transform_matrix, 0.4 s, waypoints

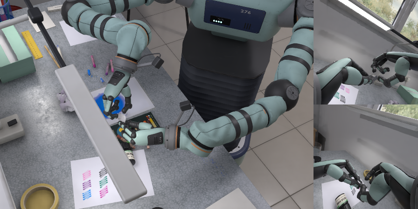R 644 -213 169, 31 26 -92, 87 -48 16, 7, tips 14 25 90, 15 54 92, 5 36 62. L 654 -201 156, -44 -87 -24, -86 48 -16, 0, tips 12 -36 105, 14 -46 106, 5 -38 53. Camera 1223 18 963, -62 -15 -77, -28 96 4
right matrix: 0.395 0.866 0.307 0.644 0.842 -0.475 0.255 -0.213 0.367 0.157 -0.917 0.169; gripper: 0.007; thumb: 0.014 0.025 0.090; index: 0.015 0.054 0.092; middle: 0.005 0.036 0.062
left matrix: -0.251 -0.864 -0.437 0.654 -0.134 0.478 -0.868 -0.201 0.959 -0.159 -0.236 0.156; gripper: 0.000; thumb: 0.012 -0.036 0.105; index: 0.014 -0.046 0.106; middle: 0.005 -0.038 0.053

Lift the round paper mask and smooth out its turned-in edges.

right matrix: 0.396 0.866 0.306 0.644 0.842 -0.475 0.256 -0.209 0.367 0.156 -0.917 0.163; gripper: 0.008; thumb: 0.015 0.024 0.091; index: 0.014 0.054 0.092; middle: 0.005 0.037 0.062
left matrix: -0.251 -0.864 -0.437 0.654 -0.134 0.478 -0.868 -0.201 0.959 -0.159 -0.236 0.155; thumb: 0.017 -0.071 0.085; index: 0.022 -0.010 0.084
